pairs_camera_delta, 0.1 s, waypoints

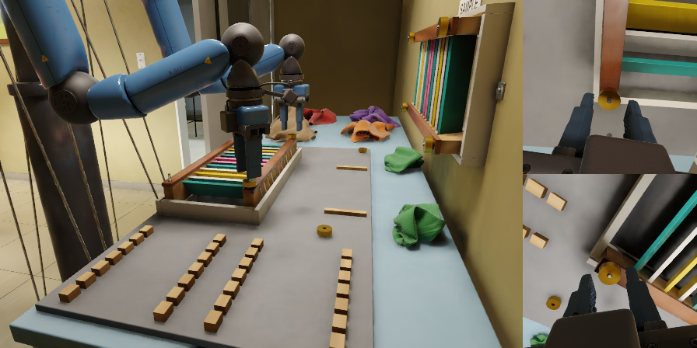R -25 -11 673, 3 95 32, -46 -27 84, 36. L 93 -145 1051, 3 95 32, -92 -10 37, 36. Base. Camera 328, -3 -95 -32

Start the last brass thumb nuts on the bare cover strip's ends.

R: position x=+0 y=-2 z=-1 rotation rx=+0.0 ry=+0.0 rz=+0.1 | L: position x=+0 y=-2 z=-1 rotation rx=+0.0 ry=+0.6 rz=+0.3 | base forward=+0 left=+0 turn_left=+0.0
